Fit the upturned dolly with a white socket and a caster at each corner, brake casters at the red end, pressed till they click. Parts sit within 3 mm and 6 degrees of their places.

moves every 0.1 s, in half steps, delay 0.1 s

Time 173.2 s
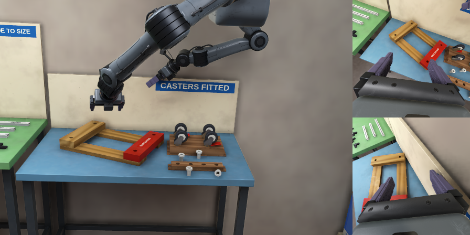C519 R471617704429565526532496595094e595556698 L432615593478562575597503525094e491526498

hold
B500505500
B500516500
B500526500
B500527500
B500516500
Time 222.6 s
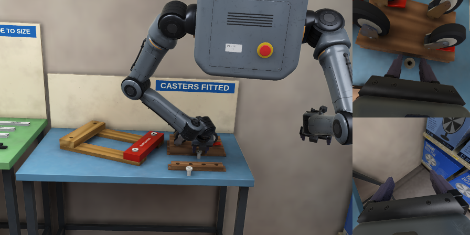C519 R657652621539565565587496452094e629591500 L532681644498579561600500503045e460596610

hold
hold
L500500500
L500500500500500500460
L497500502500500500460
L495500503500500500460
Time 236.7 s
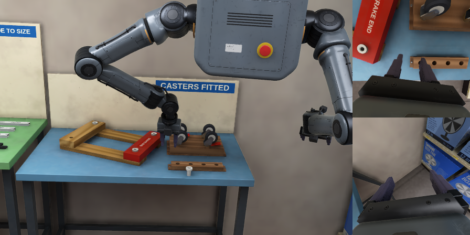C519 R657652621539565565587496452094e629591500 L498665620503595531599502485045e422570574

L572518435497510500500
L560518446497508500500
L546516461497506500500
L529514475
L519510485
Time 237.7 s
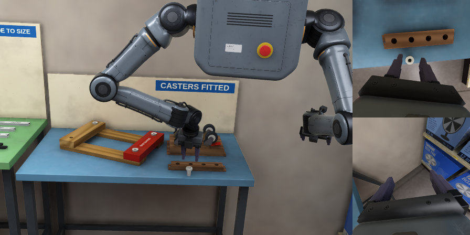C519 R657652621539565565587496452094e629591500 L519671602506596527597500477045e436588570

L505518497510500498500
L503526498515500497500
L503534498510500498500
L500538497506500498500
L498528501
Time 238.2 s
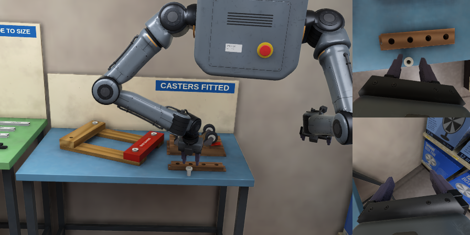C519 R657652621539565565587496452094e629591500 L520676601509593535597500476045e439590568

L500516500
L500508500
hold
hold
L498500501
L495500503
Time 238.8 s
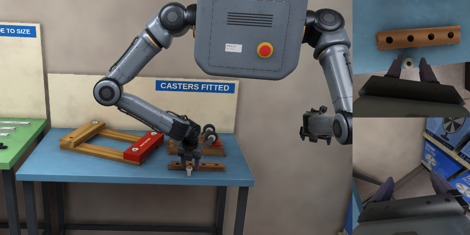C519 R657652621539565565587496452094e629591500 L520681601509593537597500476045e440591568

L495500506
L496498505
hold
hold
hold
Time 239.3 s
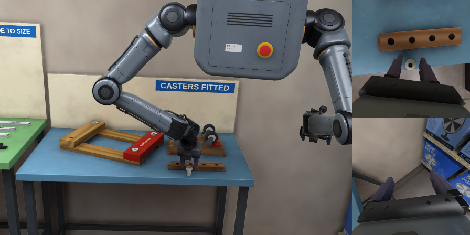C519 R657652621539565565587496452094e629591500 L519681602509593536597500476045e439590568

L500502500500500500460
L500502500500500500460
L500500500500500500460
hold
L500500500500500500460
hold
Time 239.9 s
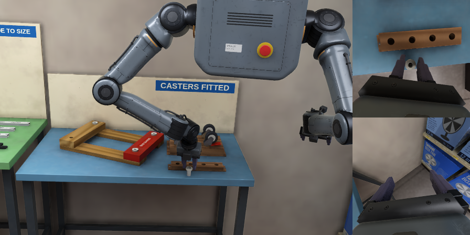C519 R657652621539565565587496452094e629591500 L519681602509593536597500476028e439590568

hold
hold
L500494500
L500484500
L490470502500498500500
L472454509500496500500
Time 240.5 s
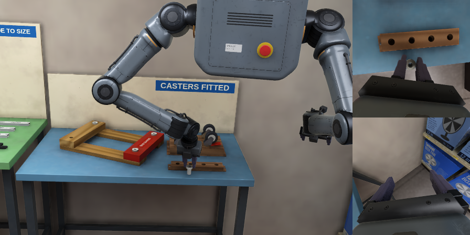C519 R657652621539565565587496452094e629591500 L519678602509593536597500476027e438590568

L452446519500494500500
L432446528500490500500
L416454534500488500500
L410464536500488500500
L408474535500486500500
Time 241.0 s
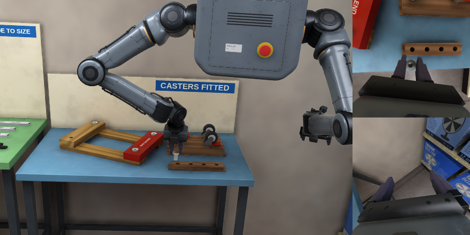C519 R657652621539565565588496452094e629591500 L502665609506593537599500484027e425574574

L406482536500484500500
L403486539500482500500
L403488539500480500500
L403490539500478500500
L401492537498476501500
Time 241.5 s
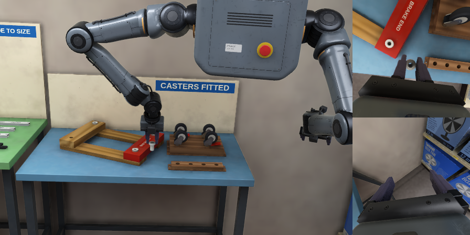C519 R657652621539565565588496452094e629591500 L475660619500593538600500501027e414547585

L401492537498474501500
L401490537500472500500
L403490536500472500500
L403492536500472500500
L404492538500474500500
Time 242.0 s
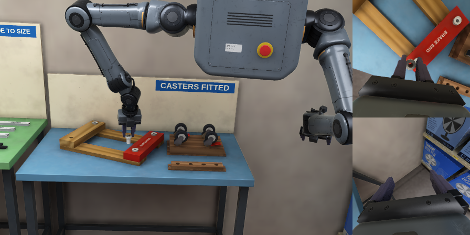C519 R657652621539565565588496452094e629591500 L448658629490593536597500526027e413529592

L401490537500474500500
L401490537500474500500
L403492536500478500500
L403494536501480502500
L403496536501480502500
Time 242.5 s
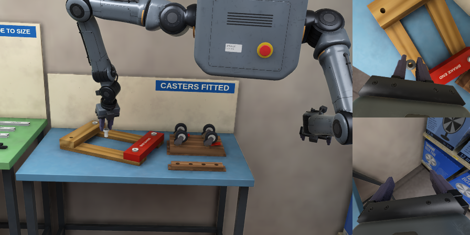C519 R657652621539565565588496452094e629591500 L421656639482593533588500548027e414520594

L404500538500482500500
L404506538500486500500
L406512534498488501500
L414520531498490501500
L427524529501492502500
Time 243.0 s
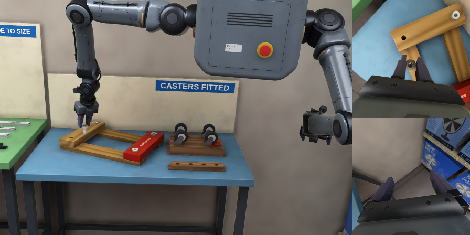C519 R657652621539565565587496452094e629591500 L394657649477593529580500560027e413524593

L443524523501494502500
L459520514500496500500
L474514508500496500500
L487508506
hold
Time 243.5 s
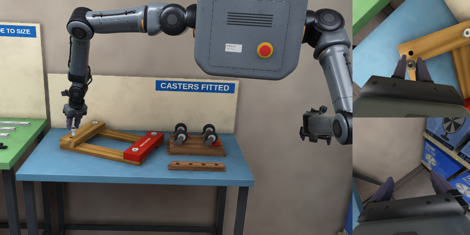C519 R657652621539565565587496452094e629591500 L382663654476593529577500564027e413536592

L499500498
hold
hold
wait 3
L496502505
L491502511
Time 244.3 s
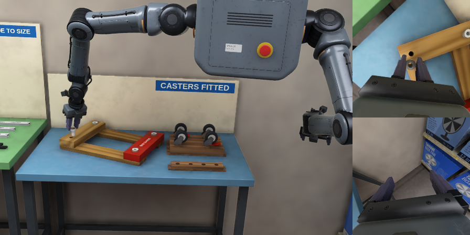C519 R657652621539565565587496452094e629591500 L381663654476593529577500564027e413537592

L488504518
L484506523501500502500
L487510519
L489510512
L493512507
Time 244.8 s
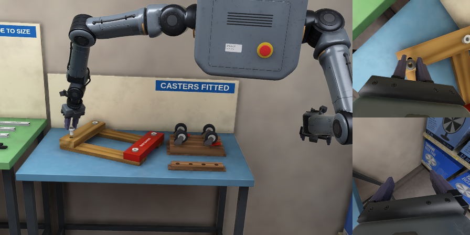C519 R657652621539565565587496452094e629591500 L378664659475593529577500564027e414543592

L498514504
L500516500
L502518499
L502518496
L504518495
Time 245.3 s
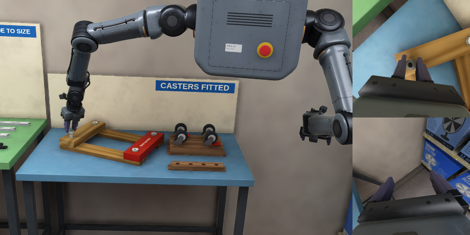C519 R657652621539565565587496452094e629591500 L377668660475592529577501564027e416548593

hold
L504510495500500500500
hold
hold
L503514498
